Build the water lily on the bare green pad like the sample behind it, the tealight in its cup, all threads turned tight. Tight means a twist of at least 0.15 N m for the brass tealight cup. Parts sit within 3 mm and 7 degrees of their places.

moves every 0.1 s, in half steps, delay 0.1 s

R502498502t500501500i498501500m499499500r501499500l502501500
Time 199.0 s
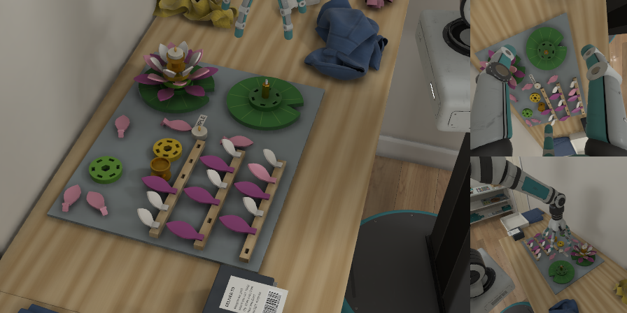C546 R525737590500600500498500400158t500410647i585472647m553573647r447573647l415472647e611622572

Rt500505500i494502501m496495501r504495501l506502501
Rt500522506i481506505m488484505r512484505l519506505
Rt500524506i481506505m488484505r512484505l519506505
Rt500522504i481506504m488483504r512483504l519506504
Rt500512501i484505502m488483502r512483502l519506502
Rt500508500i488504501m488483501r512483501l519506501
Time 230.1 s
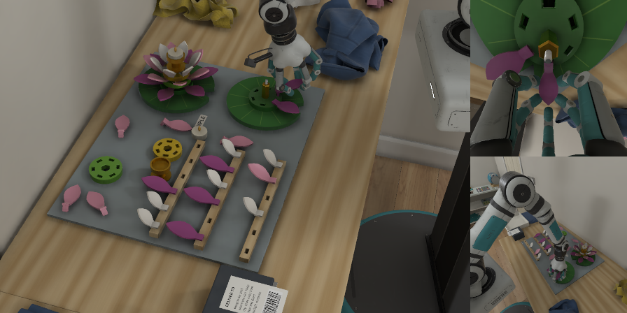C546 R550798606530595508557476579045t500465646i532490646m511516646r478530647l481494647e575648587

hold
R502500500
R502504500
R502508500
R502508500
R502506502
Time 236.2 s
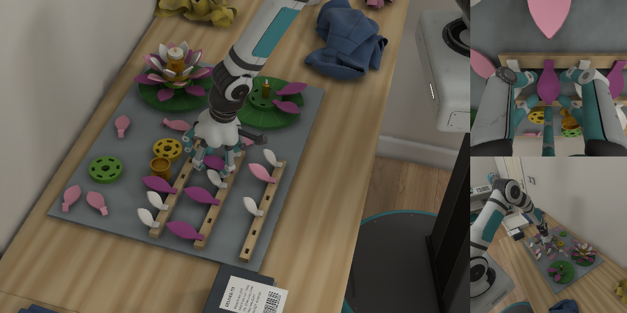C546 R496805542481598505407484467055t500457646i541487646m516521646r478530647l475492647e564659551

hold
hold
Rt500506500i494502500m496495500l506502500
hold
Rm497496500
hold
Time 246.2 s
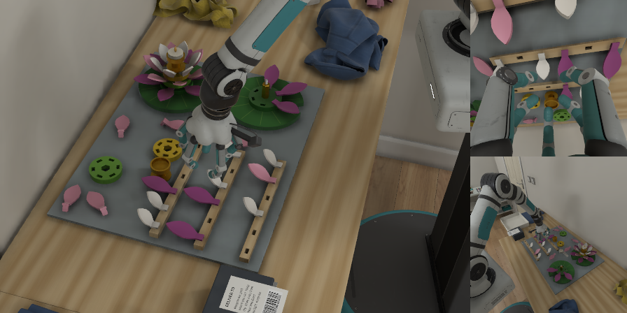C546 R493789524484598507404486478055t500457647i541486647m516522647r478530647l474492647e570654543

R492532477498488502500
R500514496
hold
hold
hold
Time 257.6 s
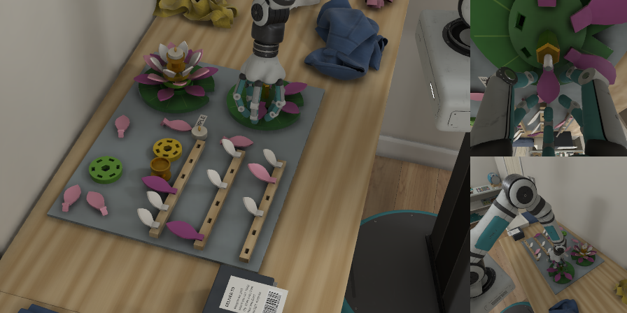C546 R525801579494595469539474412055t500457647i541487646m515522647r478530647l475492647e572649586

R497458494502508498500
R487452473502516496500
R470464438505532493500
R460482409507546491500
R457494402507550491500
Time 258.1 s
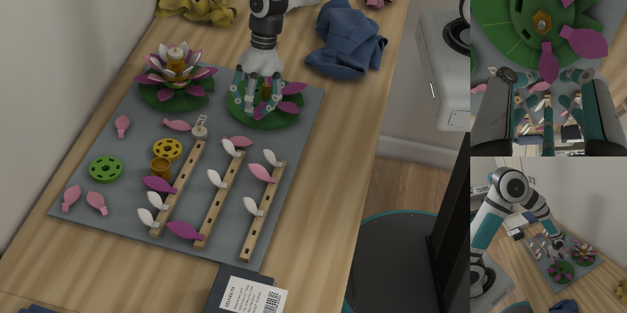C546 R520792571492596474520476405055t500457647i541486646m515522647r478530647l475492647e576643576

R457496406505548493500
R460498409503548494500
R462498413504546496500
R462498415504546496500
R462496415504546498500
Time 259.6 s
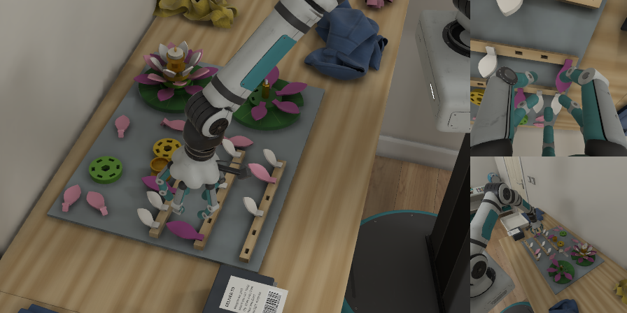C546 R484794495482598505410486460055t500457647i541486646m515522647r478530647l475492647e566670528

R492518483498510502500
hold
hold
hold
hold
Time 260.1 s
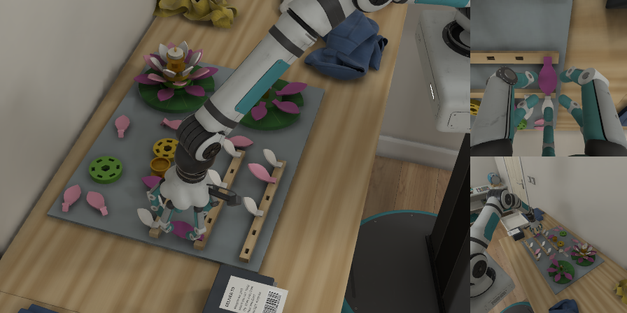C546 R482798491481598505407484467055t500457647i541486646m515522647r478530647l475492647e565673527

hold
hold
R502496504
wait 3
R500510504502502502500
R498522504
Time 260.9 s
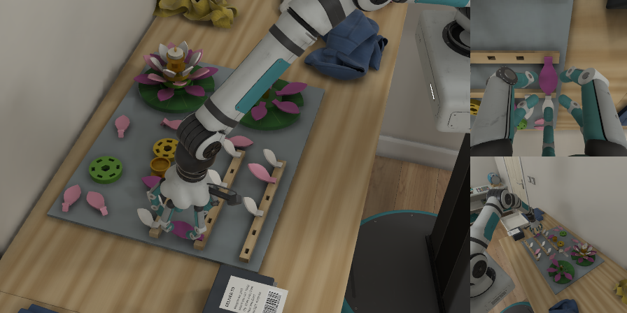C546 R482798492481598506407484467055t500457647i541486646m515522647r478530647l475492647e565674527

R496526504
R496520504
R498516502
R500512502
R500506502
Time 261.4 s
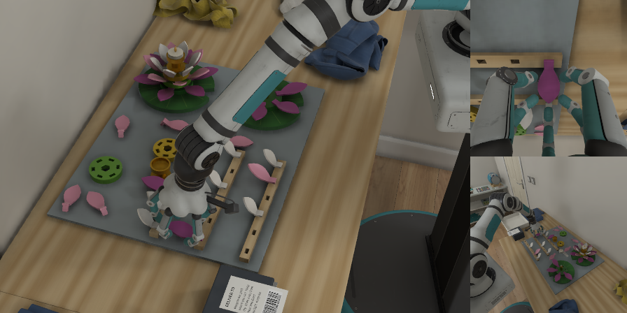C546 R481804492481598507407484467055t500457647i541486646m515522647r478530647l475492647e564678526

hold
hold
R502498502
hold
hold
Rt500506500i494502500m496495500l506502500
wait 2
Rt500503500m499498500
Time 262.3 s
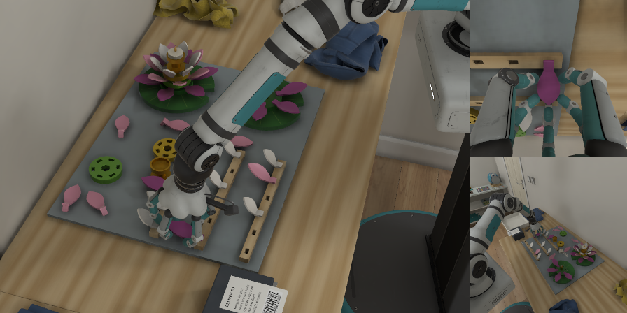C546 R481805492481598507407484467049t500462647i537488647m513518647r478530647l479493647e563679526

Rt500504500i496501500m499497499l503501499
Rt500505500i495502500m498495499l504501499
Rt500505499i493502500m497494498l505502498
Rt500505498i492502499m497493497l506502497
Rt500505497i492502497m497493496l507502496
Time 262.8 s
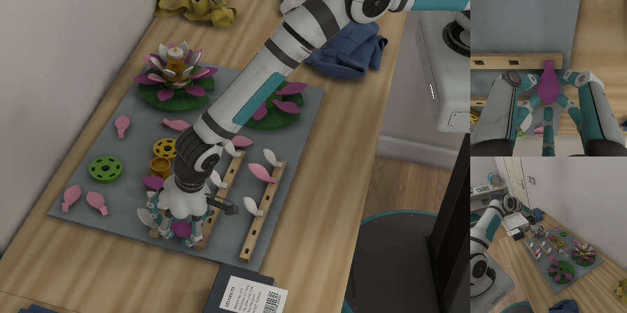C546 R481805492481598507407484467047t500463647i535489648m512517647r478530647l480494647e563679526

Rt500504497i492501496m497493495l508502496
hold
hold
R502484502
R502468504
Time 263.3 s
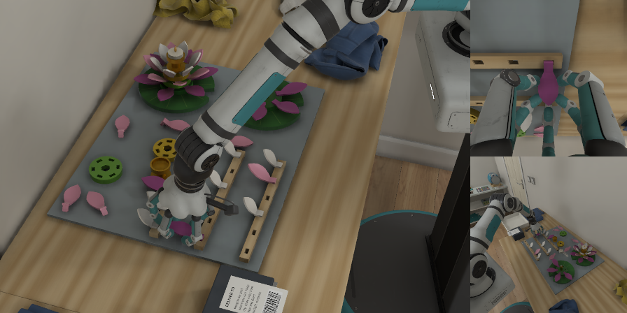C546 R481805492481598507407484467045t500464645i533489646m512516646r478530647l481494646e563679526

R503444506500502500500
R505422514
R516408539500504500500
R526404568500506500500
R535402595500508502500
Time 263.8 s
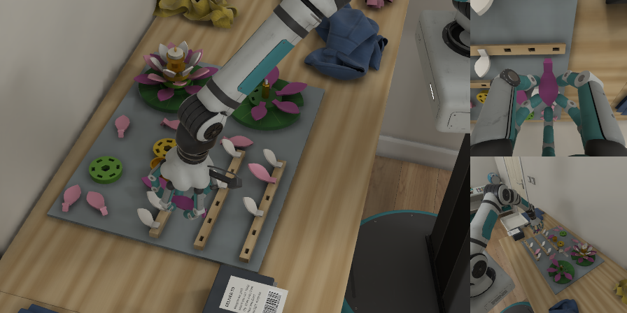C546 R484784500480598507406483470045t500465645i533489646m511516645r478530647l481494646e570660533

R540402613502512502500
R545406620502512500500
R545416620502512500500
R545438620502512500500
R545462620504512500500
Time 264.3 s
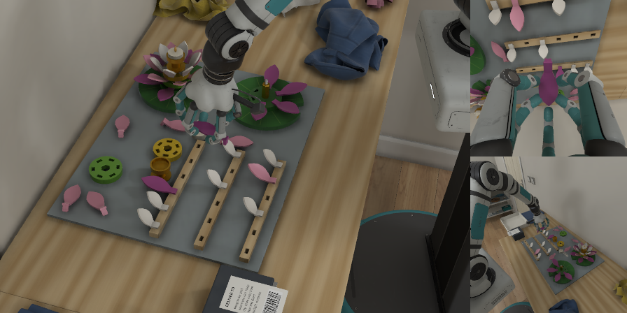C546 R494762529479597510404482479045t500465645i533489646m511516645r478530647l482494646e582640547

R543482623504512502500
R543494623502512502500
R545498620502512500500
R545498620502512502500
R545498620502512502500
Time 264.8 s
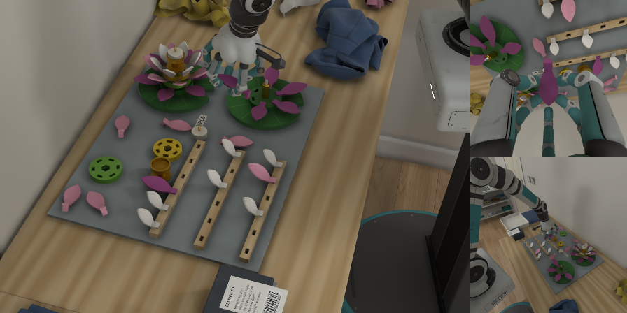C546 R506759562480597513402481489045t500465645i533489646m511516645r478530647l482494646e593630561

R545498620502512502500
R543498621502510502500
R543498621504510502500
R545500620504512502500
R545498620502512502500
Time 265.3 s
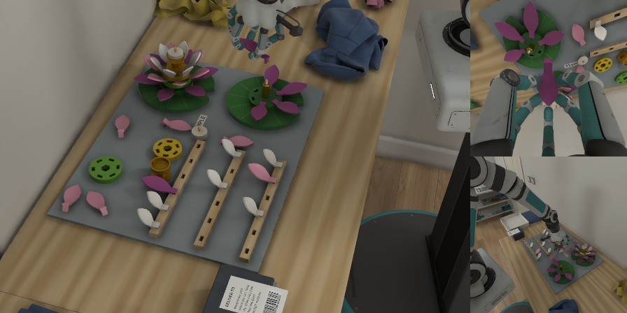C546 R518759595479596517402479499045t500465645i533489646m511516645r478530647l482494646e601626571

R543498621502512502500
R543498619502512502500
R540500609502510502500
R537498593502508502500
R526498562502506502500
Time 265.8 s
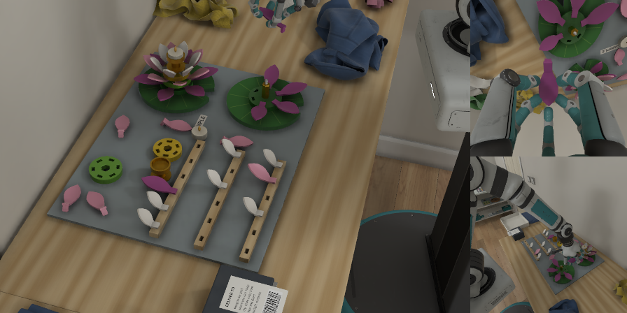C546 R529759626479596520403477509045t500465645i533489646m511516645r478530647l482494646e606625581

R513498533502504502500
R505498514
hold
hold
hold
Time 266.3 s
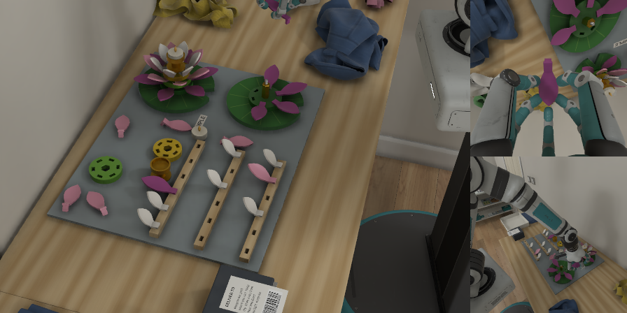C546 R532759633479595521404476511045t500465645i533489646m511516645r478530647l482494646e607625584

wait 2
R502500498
hold
R502500498
hold
R502498500
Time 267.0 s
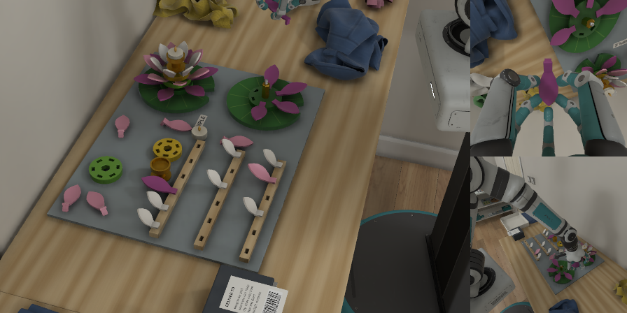C546 R532759632479595521404476511045t500465645i533489646m511516645r478530647l482494646e606625584

B501501500
B507507500
B517518500
B527528500
B532534500
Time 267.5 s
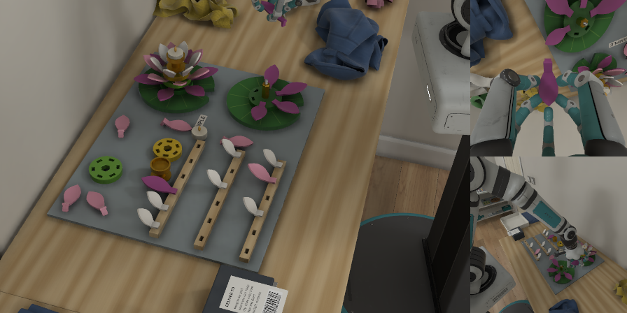C546 R526758626478595521404476511045t500465645i533489646m511516645r478530647l482494646e600625577

B531533500
B525526500
B513513500
hold
hold
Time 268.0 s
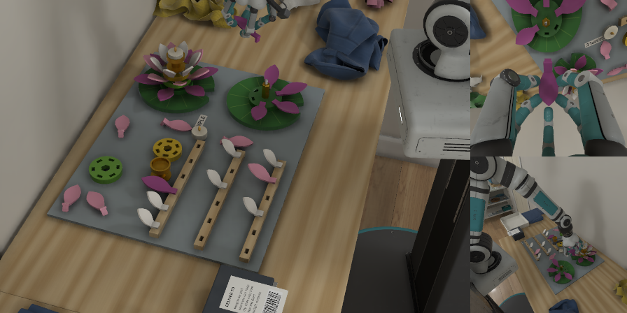C546 R514759614479595521404476511045t500465645i533489646m511516645r478530647l482494646e589625566

hold
hold
hold
hold
hold
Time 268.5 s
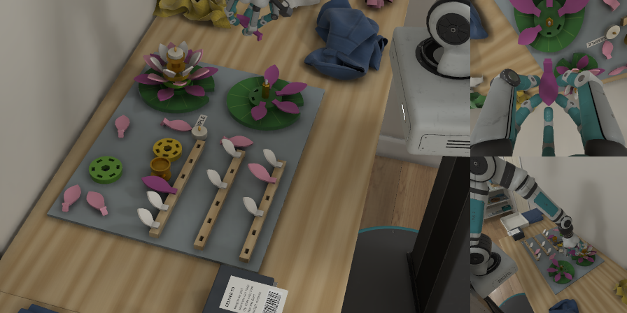C546 R514759615479595521404476511045t500465645i533489646m511516645r478530647l482494646e589625567

hold
hold
hold
Re506506495
R502496500e511512493
R502496500e515516491
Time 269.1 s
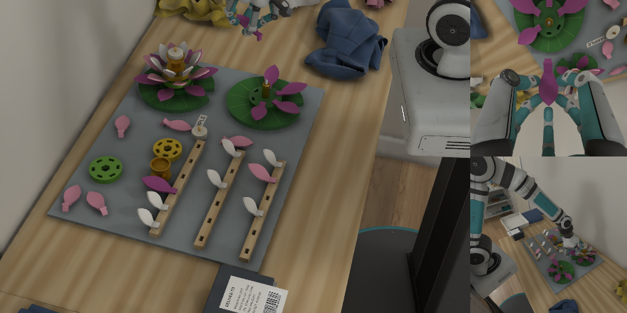C546 R514759615479595521404476511045t500465645i533489646m511516645r478530647l482494646e589626567

Re517518490
Re519522488
Re521526488
Re523530486
Re523532486
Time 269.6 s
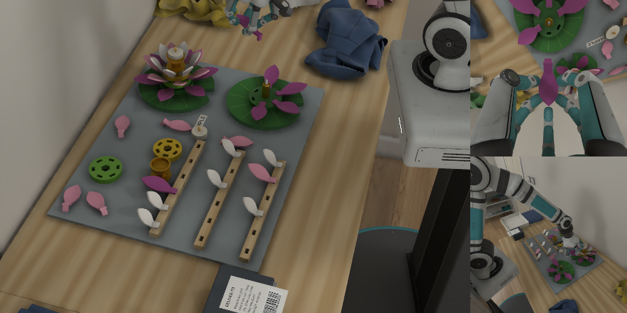C546 R514759615479595521404476511045t500465645i533489646m511516645r478530647l482494646e596633563

Re523532486
Re521532488
Re521532488
Re519534488
Re519534488
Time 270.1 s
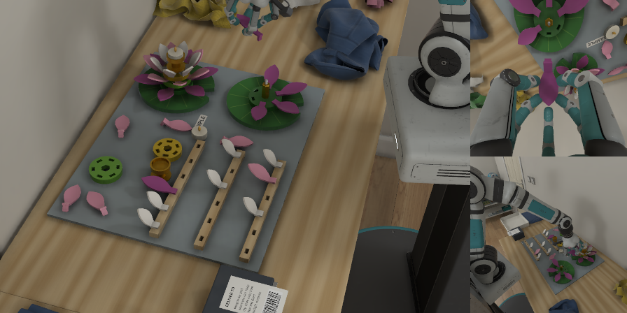C546 R514758615478595521404476511045t500465645i533489646m511516645r478530647l482494646e601642560

Re517534490
Re515530491
R502500500e511526493
Re508520495
hold
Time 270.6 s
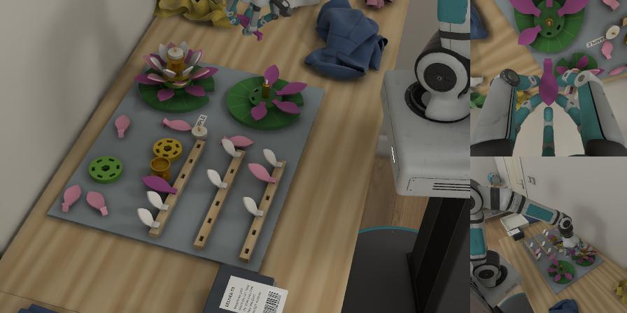C546 R514759615479595521404476511045t500465645i533489646m511516645r478530647l482494646e605649558

Re502510498
hold
hold
hold
hold
R502518500
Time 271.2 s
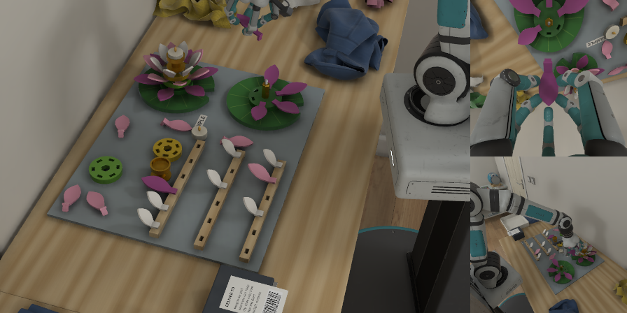C546 R514758615479595521404476511045t500465645i533489646m511516645r478530647l482494646e606651557

R504536498500498500500
R504560496
R504578498
R504590500
R502592500
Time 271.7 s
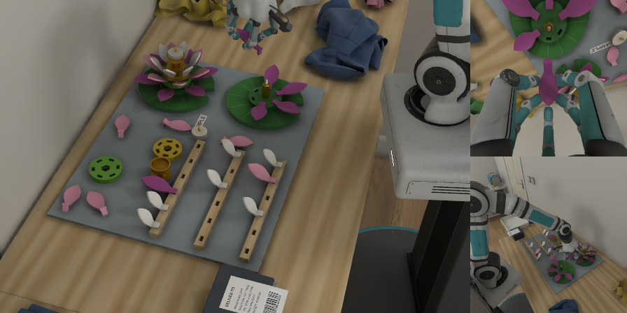C546 R515771614479595521403476510045t500465645i533489646m511516645r478530647l482494646e600653560

R502588500
R502580500
R502560500
R502536500
R502514500
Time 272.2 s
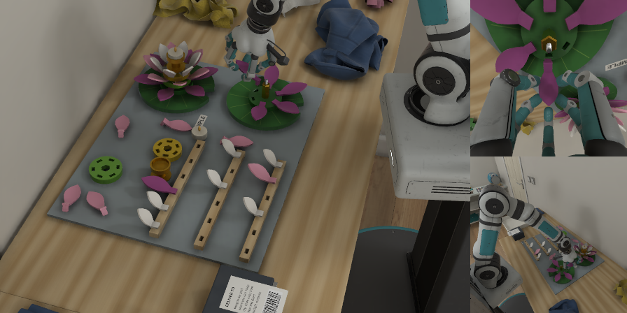C546 R515794614479595521403476510045t500465645i533489646m511516645r478530647l482494646e587658568

hold
R502498500
hold
hold
R500500502498502500500
R500504502496504500500
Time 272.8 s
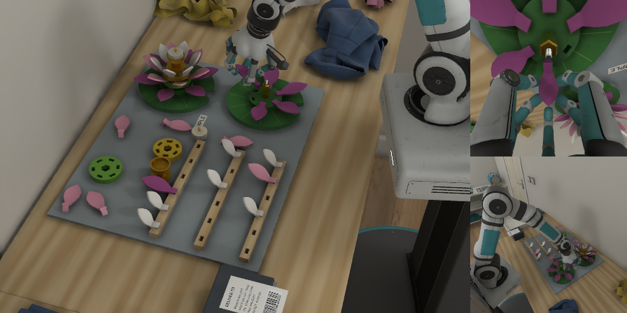C546 R515796614479595521404476511045t500465645i533489646m511516645r478530647l482494646e586659568

R500508502
R498508504
R498508502
hold
R502500500
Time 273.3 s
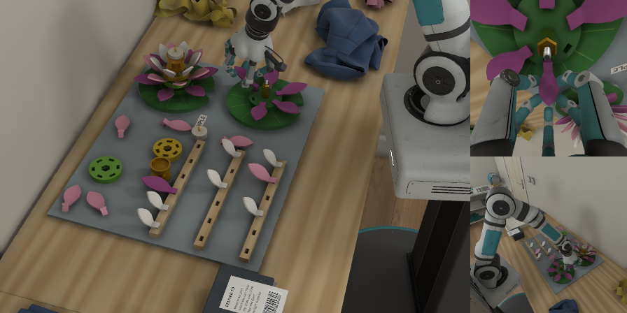C546 R514798615479596520404476512045t500465645i533489646m511516645r478530647l482494646e584660570

hold
hold
R502504500
R502508500
R502508500
R502506500
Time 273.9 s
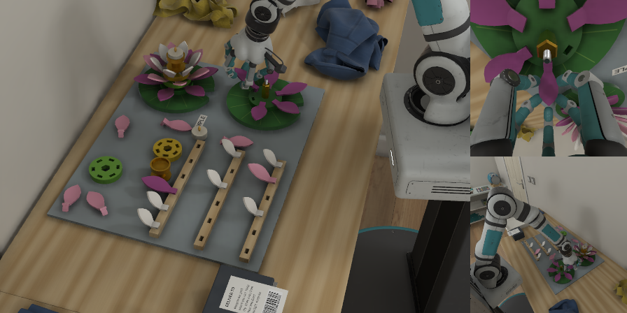C546 R514800615479596520404476512045t500465645i533489646m512516645r478530647l482494646e583661570

R502504500
R502504500
hold
hold
hold
Rt500493500i511497500m505507499l492497500
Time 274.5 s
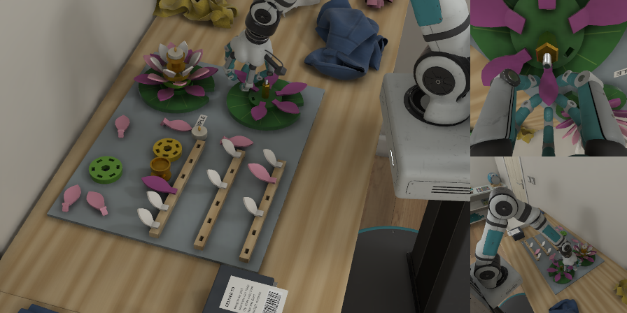C546 R514801615479596520404476512045t500465645i533489646m511516645r478530647l482494646e582661571

Rt500489500i510497499l492497499
Rt500487500
Rt500497501i505498500m504505501l495499501
Rt500502501i501500501m501501502l499500501
Rt500504501i499501502m499500502
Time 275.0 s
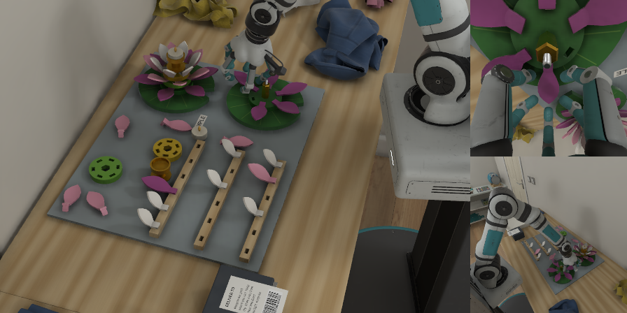C546 R514801615479596520404476512058t500454646i542486645m517523645r478530647l474492646e582661571

hold
Rm499499501
hold
hold
R504486498t500503500i497501500m505506500r501499500l492497501
R505472493500498500500t500504501i495502500
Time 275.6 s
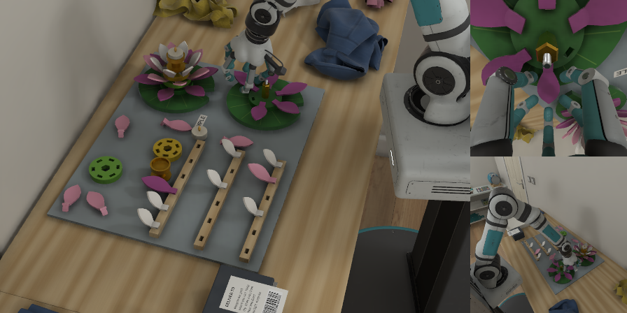C546 R514801615479596520404476512055t500457646i541487647m516522647r478530647l474492646e582661571

R500454480500492498500t500504500
R487446465501482494500t500505500i495502500l497499500
R466458439503468490500t500503499i497501499m499498499r503497499l503501499
R450476414503454486500t500506498i492502497m495493497r506492497l509503496
R441490399503444484500t500501500i499500500m500500499r501500500l500500499
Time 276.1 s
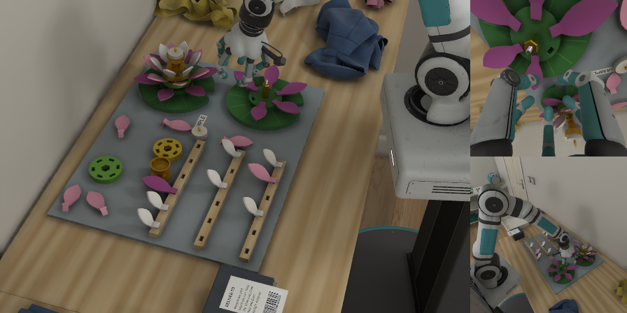C546 R508789601482597517402483489051t500464646i534489646m519526646r481526646l470490646e587657563

R438498393500442482500i500500501m502503501r498502501l497499501
R438498391498440482500t500499501
R436498391499438484500l497499501
R436498391499440486500r499501500
R438500393497440486500
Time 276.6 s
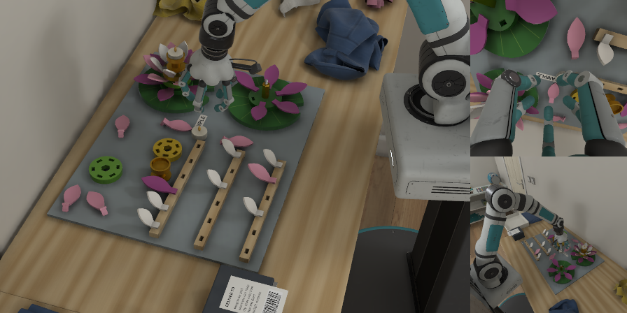C546 R492789574490599510419498441054t500465646i534489647m521528647r480528647l467489647e577661557

R438500393495440488500
R438502395495440488500
R438510397493440491500
R443522405493444493500
R457526428493458495500
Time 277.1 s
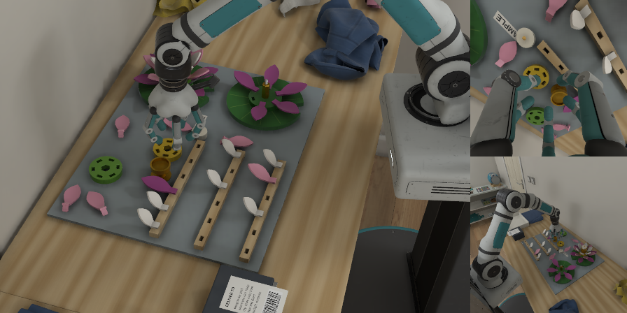C546 R473792542498600502469502405055t500465646i534489647m521528647r479528647l466489647e559674546

R474522454496474496500
R488510481496486498500
R498502496498496500500
hold
hold
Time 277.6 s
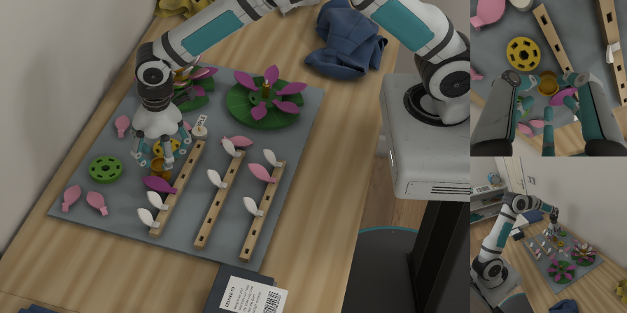C546 R469795535501600500481500402055t500465646i534489647m521528647r479528647l466489647e555678543

hold
hold
R502496504
hold
R502498504
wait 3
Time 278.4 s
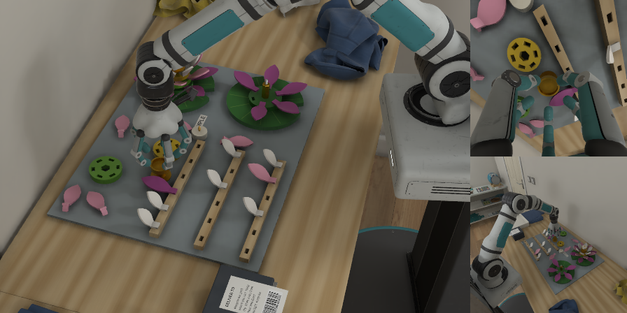C546 R469795536500600500481500402055t500465646i534489647m521528647r479528647l466489647e555678543

R502510502
R502522502500502502500
R502526502
R502524502
R502518502
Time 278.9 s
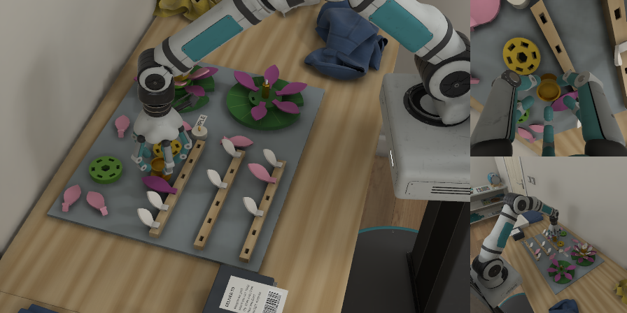C546 R469800536500600500480500402055t500465646i534489647m521528647r479528647l466489647e554679543

R500512502
R500506502
R502504502
hold
hold
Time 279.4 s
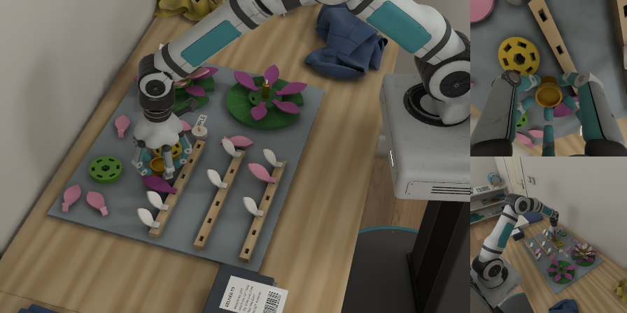C546 R469803536500600500480500402055t500465646i534489647m521528647r479528647l466489647e552681543

hold
Rt500503500i497501500m497497500r502497500l503501500
Rt500505500i495502500m496496500r503496500l505502500
Rm497496500r503496500
Rt500503499i495502498m497495498r503496498l505502498
Rt500510496i485505494m491487493r509487494l515505494
Rt500511495i484505493m490486492r510487493l515505493
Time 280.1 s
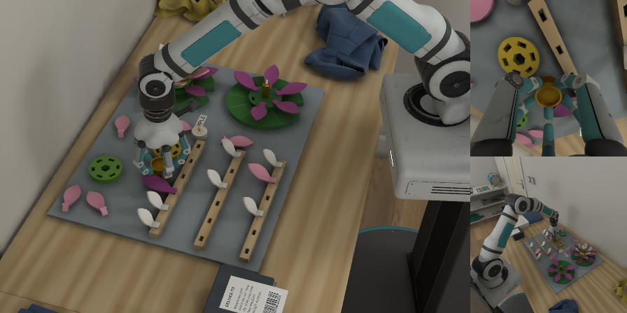C546 R469803536500600500480500402044t500470646i528491646m518524646r482524646l472491646e552681543

R500492502t500512495i483505492m489486492r510486492l517505492
R496482502r510487493
R478474506l516505493
R451470515i484505493m490487493
R437478518t500510496m491487493l515505493
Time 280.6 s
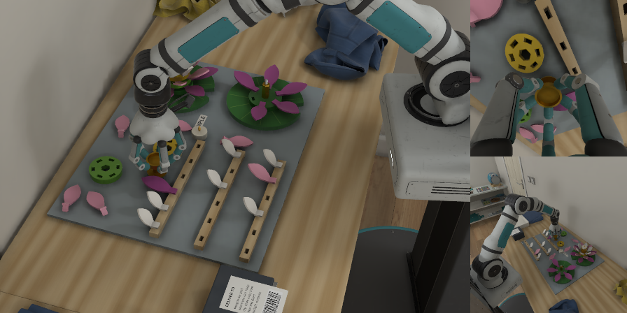C546 R465799537500600500480500402040t500471645i527491645m516523645r483522645l473491645e552681543

R443494515
R461506510
R482512506i485504493m491488494r509489494l514505494
R498514502
R502514502
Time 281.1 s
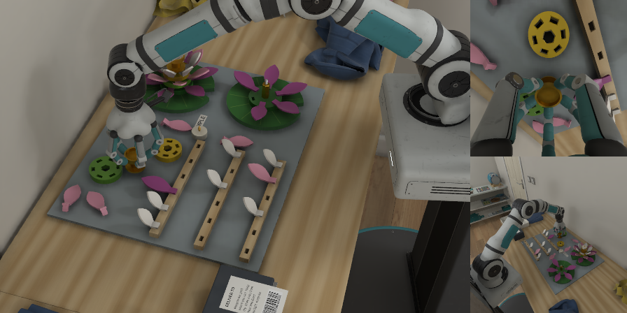C546 R454801539500600500480500402041t500471646i527491646m517522646r483522645l473491645e545691545

R502514502
R502510502t500509496i486505494r508489494
R502504502m492489494l513504494
hold
hold
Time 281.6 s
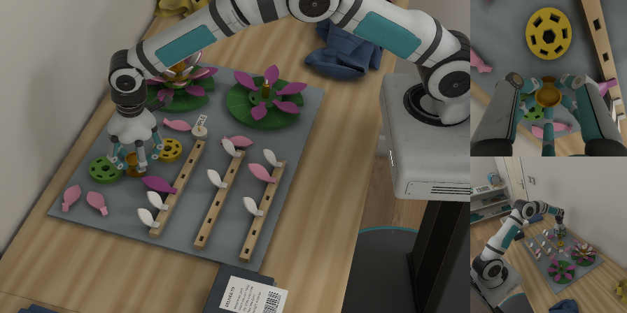C546 R454803539500600500480500402041t500471645i527491646m517523646r483522645l473491645e544692545

hold
Rt500505498i493502497m496494497r504495497l507502497
Rt500501500i499500500m500499500r500499500l501500500
Rt500499500i501500500m500501500r500501500l499500500
hold
Rt500499500i501500500m500500499r500500499l499500500
Rt500499500m501501500r499500500
Rt500497500i502499500m502502500r498502500l498499500
hold
